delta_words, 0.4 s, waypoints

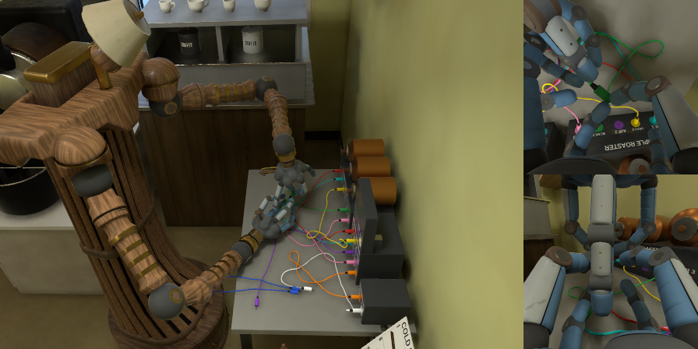R 48 1215 1274, 66 -23 71, 63 69 -36, 45, tips 0 -30 179, 31 0 179, 0 35 178, -32 0 179. L 84 1193 1316, 16 97 16, -69 0 72, 6, tips 0 12 164, 115 0 177, 0 -14 164, -115 0 177. Base. Camera 1328, -3 64 77, 100 5 0

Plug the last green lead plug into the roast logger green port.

R right 17 up 9 away 18 tipaway 0 close 13t500508500i492500500m500494500r508500500 L right 0 close 6t500474474i500500500m500537459r500500500 B500500500
